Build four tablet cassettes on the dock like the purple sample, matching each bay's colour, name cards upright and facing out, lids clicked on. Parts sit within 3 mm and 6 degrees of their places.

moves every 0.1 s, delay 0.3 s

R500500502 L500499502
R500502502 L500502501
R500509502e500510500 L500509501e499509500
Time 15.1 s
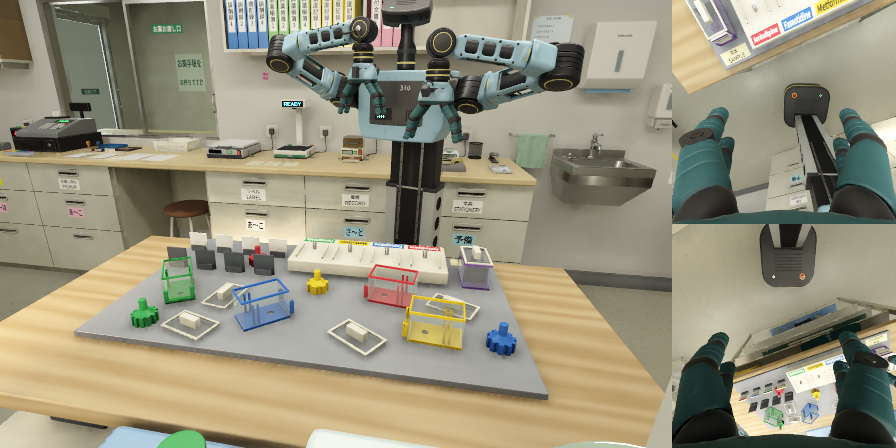C520 R521517558500600500583500445112t519434631i519566631m481566631r481434631e456475596 L565530510500600500416500555112t519566631i519434631m481434631r481566631e640488508

R500518501e500519500 L500518501e499519500
R500526501e500527500 L500525502e499526500
R500528501e500529500 L500527501e499528499
R500525501e500527500 L500525501e499526499
R500517502e500520500 L500518502e499519499
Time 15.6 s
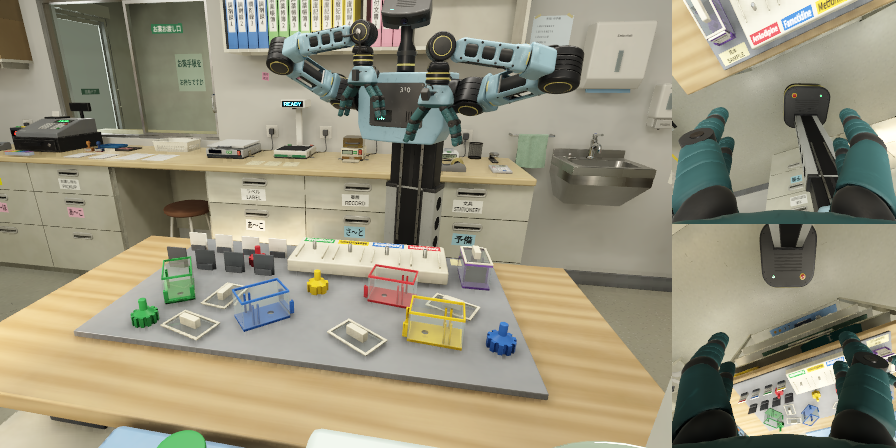C520 R521520558500600500583500445112t519434631i519566631m481566631r481434631e456477596 L565533510500600500416500555112t519566631i519434631m481434631r481566631e640491508

R500508502 L500508502
hold
hold
hold
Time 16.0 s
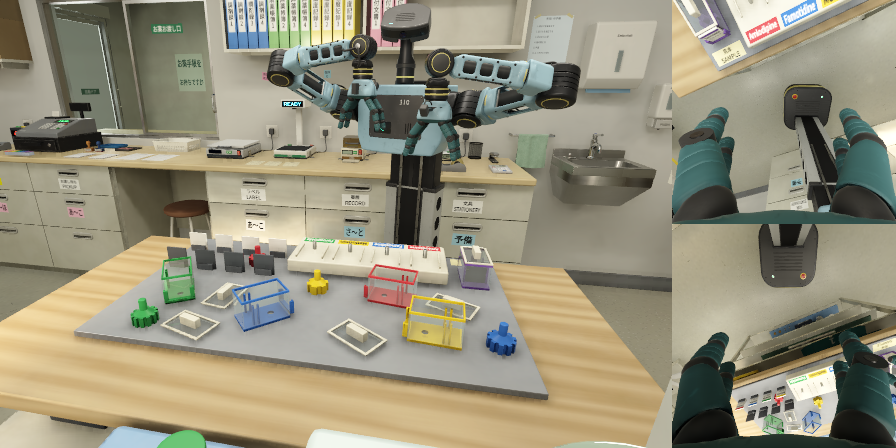C520 R521529558500600501583500445112t519434631i519566631m481566631r481434631e456486596 L565542509500600500416500555112t519566631i519434631m481434631r481566631e640500508

hold
B501501502
B505503510
L500500501 B511506521
B517510534
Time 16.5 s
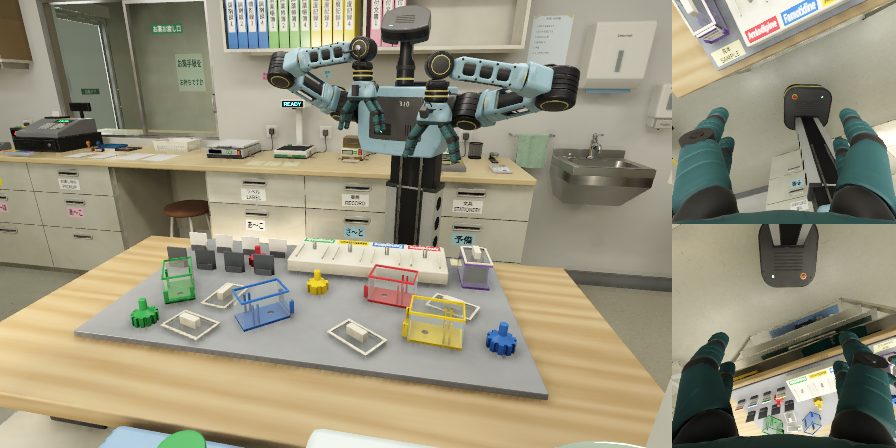C520 R521529558500600500583500445112t519434631i519566631m481566631r481434631e456487596 L565542510500600500416500555112t519566631i519434631m481434631r481566631e640501508

B522514545
B527518555
B530521562
B533523569
